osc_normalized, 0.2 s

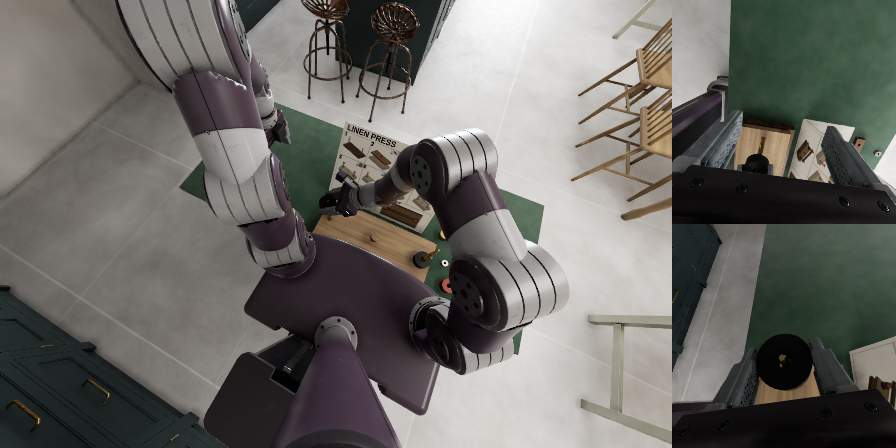R 276 203 190, -14 73 -67, 98 19 -1, 57. L 306 385 309, 0 0 -100, 100 1 0, 92. Base. Camera -8 28 856, 32 16 -93, 45 -89 0

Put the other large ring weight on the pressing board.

[0.001, -0.002, -0.031, 0.000, 0.000, 0.000, -0.01, 0.000, 0.000, 0.000, 0.000, 0.000, 0.000, -0.96, 0.000, 0.000, 0.000]
